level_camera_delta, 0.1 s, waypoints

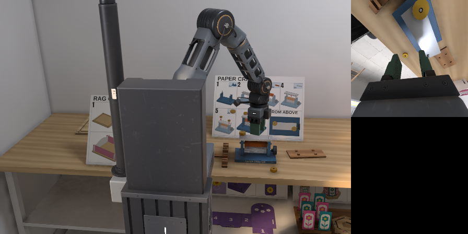R 303 647 1434, -1 100 0, 53 0 85, 43. Base. Camera 799, -2 37 93, 100 4 0

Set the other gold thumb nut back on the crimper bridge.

R540530450500408500500 B500500500
